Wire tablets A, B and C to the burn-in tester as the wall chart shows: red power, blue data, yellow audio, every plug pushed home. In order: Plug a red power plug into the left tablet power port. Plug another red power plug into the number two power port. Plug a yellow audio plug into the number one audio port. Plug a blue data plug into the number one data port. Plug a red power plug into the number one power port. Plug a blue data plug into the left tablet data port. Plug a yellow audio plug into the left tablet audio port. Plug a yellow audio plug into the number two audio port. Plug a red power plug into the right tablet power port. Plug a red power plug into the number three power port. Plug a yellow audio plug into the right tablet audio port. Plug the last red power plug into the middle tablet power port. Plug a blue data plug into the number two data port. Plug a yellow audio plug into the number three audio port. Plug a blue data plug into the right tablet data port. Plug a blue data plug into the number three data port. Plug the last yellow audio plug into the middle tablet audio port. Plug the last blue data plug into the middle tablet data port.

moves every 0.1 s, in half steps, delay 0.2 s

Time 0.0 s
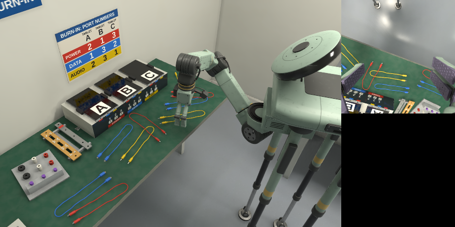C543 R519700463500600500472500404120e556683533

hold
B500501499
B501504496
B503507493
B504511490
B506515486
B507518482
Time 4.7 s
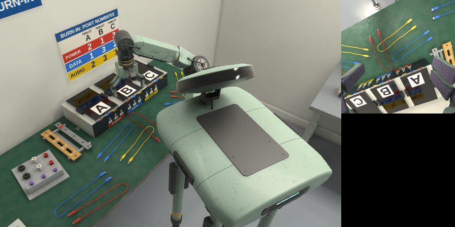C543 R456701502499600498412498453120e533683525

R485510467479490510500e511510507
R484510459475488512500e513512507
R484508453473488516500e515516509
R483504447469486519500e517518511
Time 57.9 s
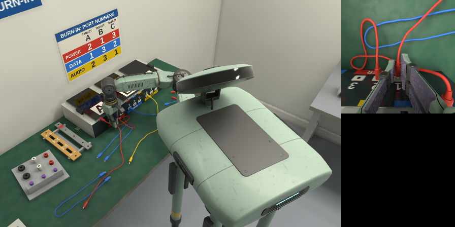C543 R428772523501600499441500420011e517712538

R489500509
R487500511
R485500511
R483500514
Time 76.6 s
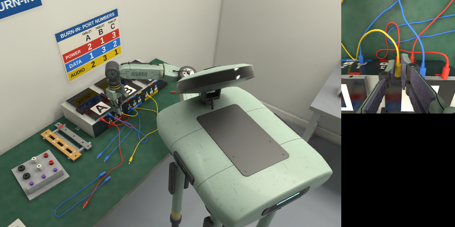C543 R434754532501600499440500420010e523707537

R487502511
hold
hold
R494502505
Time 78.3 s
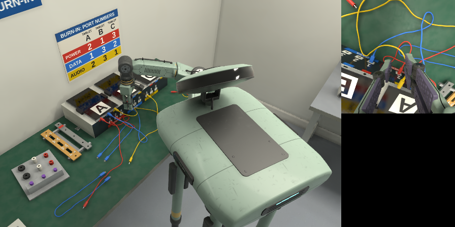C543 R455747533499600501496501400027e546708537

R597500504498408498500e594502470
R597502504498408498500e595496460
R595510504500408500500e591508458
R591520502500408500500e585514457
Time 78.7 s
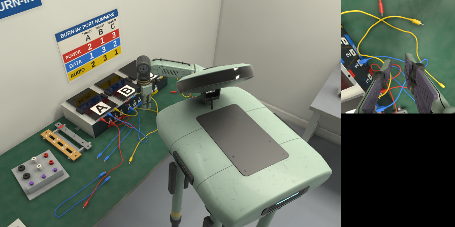C543 R476747533499600500561501421027e567708530

R579542503498408498500e575514457
R558562501498412498500e556526469
R532572501500422498500e533524483
R512568501500436500500e516524495
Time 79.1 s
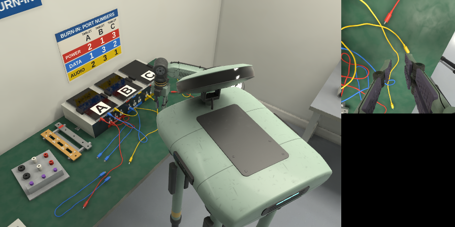C543 R494754534499600499598500478027e583713521

R504542500500464500500
R500512500500488500500
R500500500
hold
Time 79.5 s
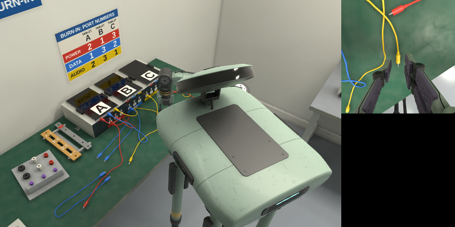C543 R497765534500600498599500516027e586717521

R500504500
R500524498500502500500
R500546498502502498500
R498552500502502500500e502516502
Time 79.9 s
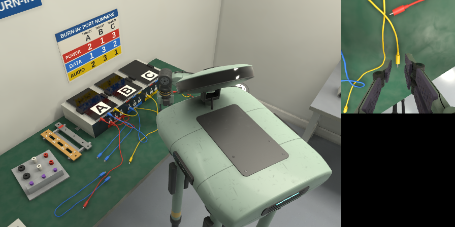C543 R497766534500600498599500517027e586718521

R498546500
R500540498502502500500
R500532500502502500473
R500516500
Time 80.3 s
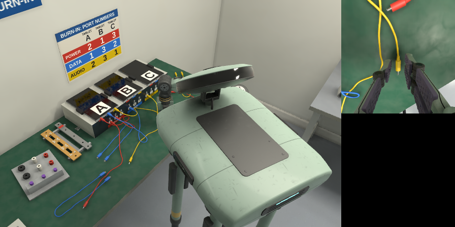C543 R497777534500600499599500515027e586722521

hold
R500500500
hold
hold
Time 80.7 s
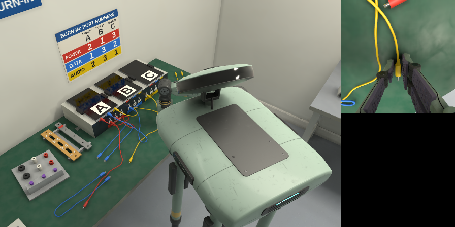C543 R497780534500600500599500515011e586724522

hold
hold
hold
hold
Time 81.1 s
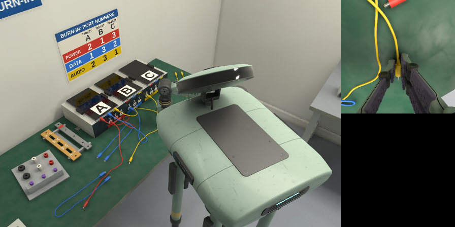C543 R497780534500600500599500515011e586724521

R500472502500504500500
R499444506500514500500
R498442518500540500500e495456494
R495454531500564500500e488454497
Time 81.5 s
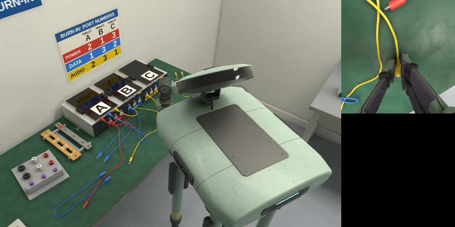C543 R497774534500600500599500510011e586721521

R494468543500574500500e486460499
R494478551500576500500e484466501
R493488555500576500500e482470504
R493494555502574500500e480476506
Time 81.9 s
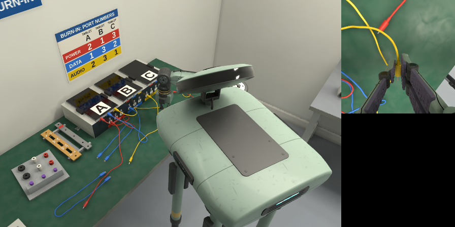C543 R496766543500600500591500458011e583712521

R493498555502574500500e478478506
R493498555500574500500e478478506
R493498555500576500500
R491500555502574500500e478512520
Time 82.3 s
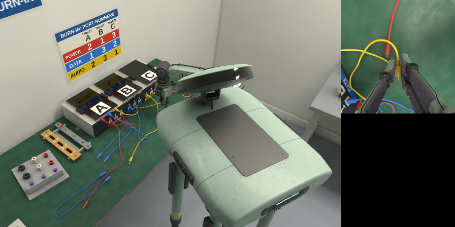C543 R494765555500600499554499416011e578707523

R493500555502574500500e478518522
R493502557502576500500e475502516
R493500555502574500500e471490513
R491500555502574500500e467488513
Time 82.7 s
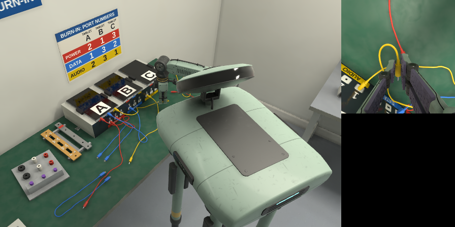C543 R492765567500600499500499400011e573708527

R491502555500574500500e467490513
R489506555500568500500e465494515
R479518556502546500500
R470530551502518500500
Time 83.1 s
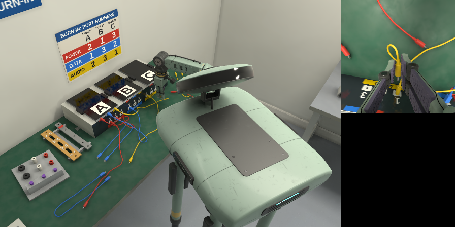C543 R490766580500600499447499415011e565706530

R467530539
R472522526
R483510512
hold
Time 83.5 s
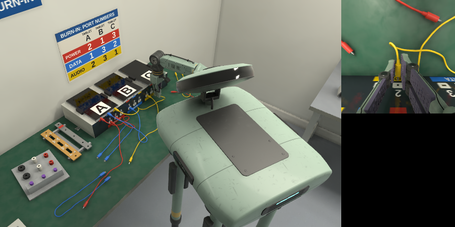C543 R484771589500600499440499420011e556711535

hold
R500500500
hold
R498500502
R496500504
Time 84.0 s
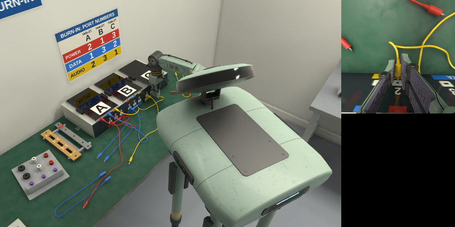C543 R483772589500600500441500420011e555711535

R494500505
R493502507
R491502507
R491500507
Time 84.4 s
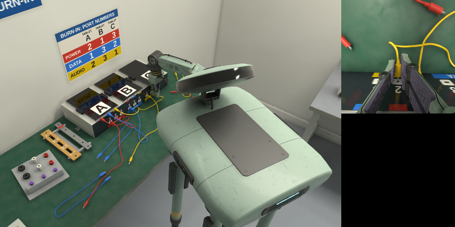C543 R482772590500600500441500420011e554712536

R489500509e486494501
R489502509
R489502509
R487502511
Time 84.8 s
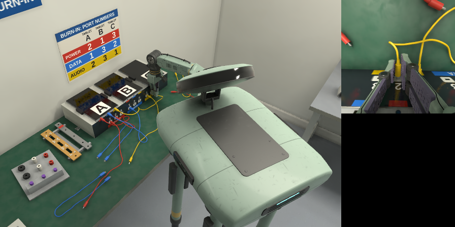C543 R480772591500600499441500419011e551711536

R485502511
R483502514
hold
R489502509
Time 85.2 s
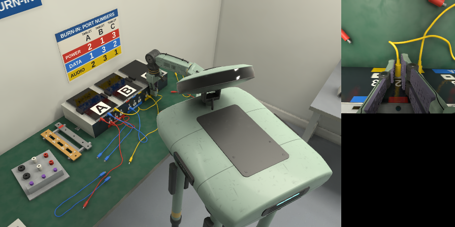C543 R479772592501600499441500419011e549712537

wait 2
R494502505
R500502500504500504516
R500502500502500502500
hold
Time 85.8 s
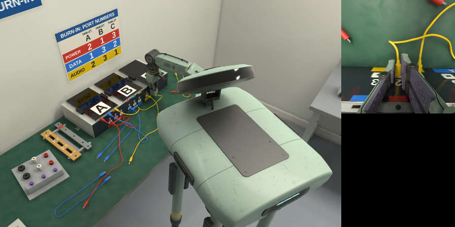C543 R479772592501600499441500420011e550712537

hold
hold
hold
R502496498
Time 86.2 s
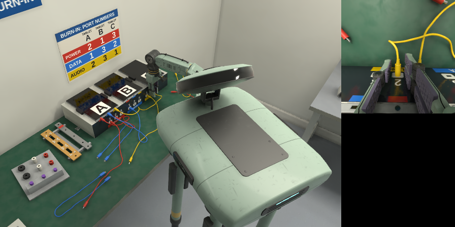C543 R479772592500600500441500419027e550712537

R509474487502498500500
R518454472502492500500
R526460458502466502500e544476480
R531480445500436502500e558486477
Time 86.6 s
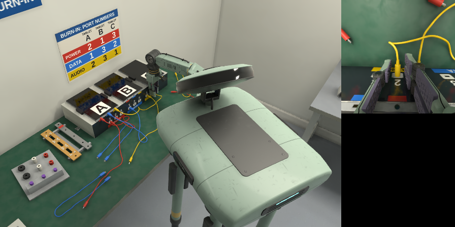C543 R480768590500600501442501419027e553709535

R533496439498424500500e560500477
R533502439498422500500e556510479
R531504439498422502500e556512477
R531504437498420502500
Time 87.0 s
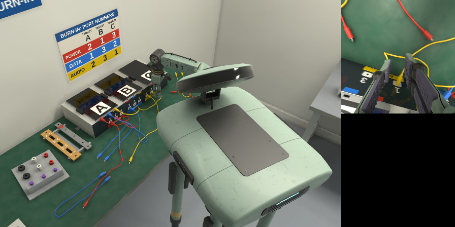C543 R487764578499600501485501401027e566708530

R533504437498420500500
R531502441498426500500e544516478
R517502464498456500500e527508486
R505502488498484500500
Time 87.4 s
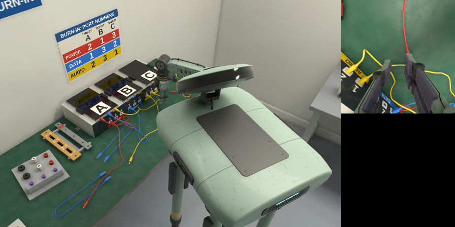C543 R494765565498600500542501409027e578712525

R500502500
hold
R500504500
R500524502500502498500
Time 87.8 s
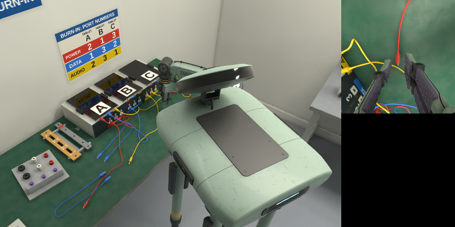C543 R496765562498600500554501416027e579712524

R500546502
R498552502500502498500
R498548500e497516506
R500540500500500498500
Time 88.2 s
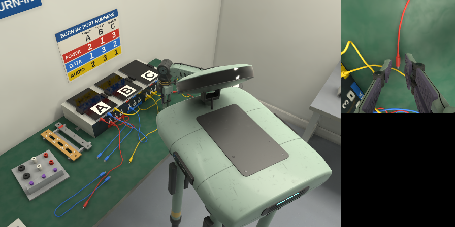C543 R496772562499600499554500416027e579716525

R500530500502500498473
R500516500
hold
hold
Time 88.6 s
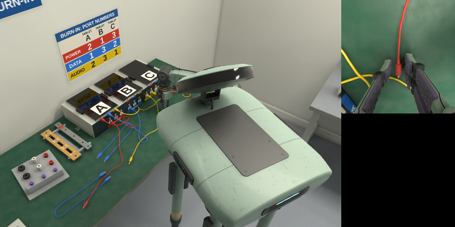C543 R495780562500600500553499415023e578718526

hold
hold
hold
hold
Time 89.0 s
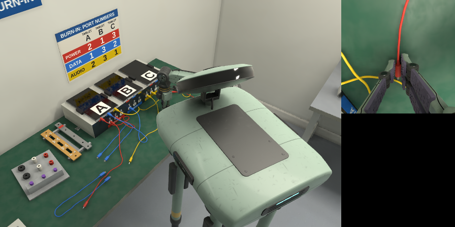C543 R495780562500600500553500415011e578718526

hold
hold
R500474500500502500500
R500446500500508500500
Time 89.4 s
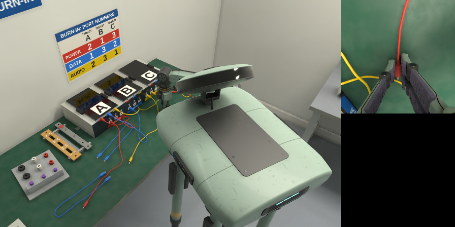C543 R496780562500600500553500415010e578718526

R500432500500530500500e495458490
R500430504500554500500e493450489
R497424512500566500500e487446489
R494430523500568500500e477450494
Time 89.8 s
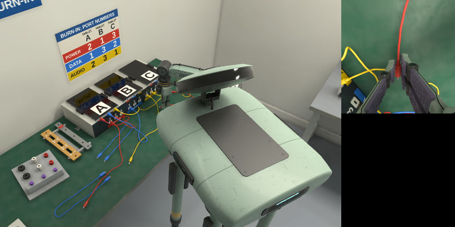C543 R496766562500600500532500405010e577710524

R488442541500570500500
R483460558500570500500e460494522
R480480570500572500500e452508530
R476496574500568500500e446504529
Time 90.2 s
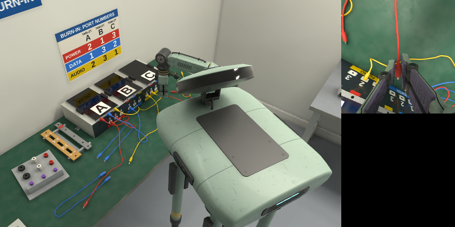C543 R493753571500600500480500402010e571703526

R470506569502554500500e444500525
R465510559502536500500e444504525
R464512545502518500500e452508520
R469512531e461508515
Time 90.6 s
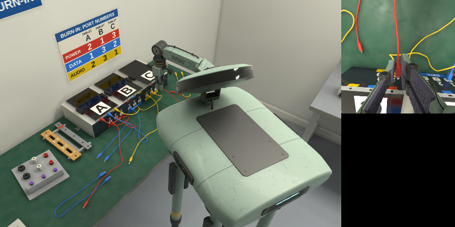C543 R487753586500600499442499419010e558704532

R481508516
hold
hold
hold
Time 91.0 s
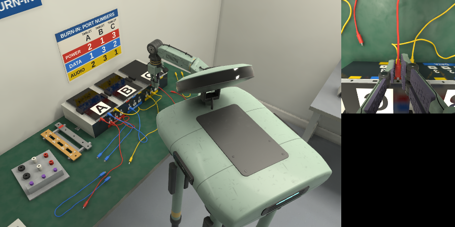C543 R482755590500600500440500420010e552706534

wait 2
R498500502
R494500505
R492500505
R492500505
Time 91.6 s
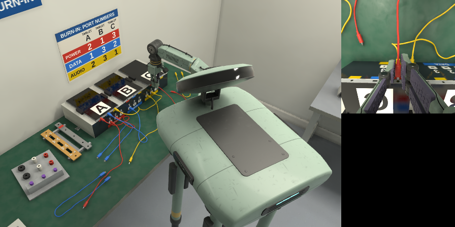C543 R482755590500600500441500420010e552706534

R493500507
R491502507
R491502507
R489502509
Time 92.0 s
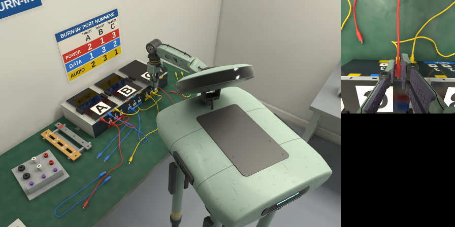C543 R481755591500600499441500420010e550706535

R487502511
R485502511
R483502514
hold
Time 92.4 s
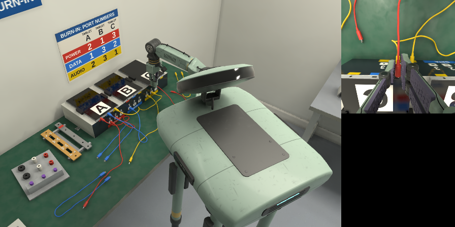C543 R480755592501600499441499419010e548707536

hold
R494502505
R500502500504502504516
hold
